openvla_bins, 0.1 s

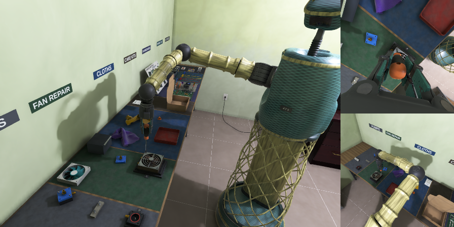R -138 90 1121, -7 88 47, 99 0 13, 31. Base. Camera 858, 6 -87 -48

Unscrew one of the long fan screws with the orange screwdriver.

128 128 128 130 93 109 0 128 128 128
